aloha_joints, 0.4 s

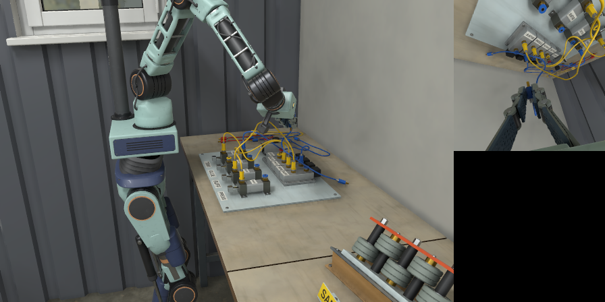R joints 58 34 1 103 52 76 40, 442 -228 1096, 50 66 -57, -80 60 -1, 13. Torso joints 438. Base. Camera -4 -1430 1454, 19 92 -33, 98 -21 -3
[1.004, 0.601, 0.025, 1.797, 0.916, 1.325, 0.706, 0.10, 0.438, 0.000, 0.000, 0.000]

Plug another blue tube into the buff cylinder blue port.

[1.070, 0.596, 0.004, 2.120, 0.936, 1.181, 0.411, 0.00, 0.438, 0.000, 0.000, 0.000]
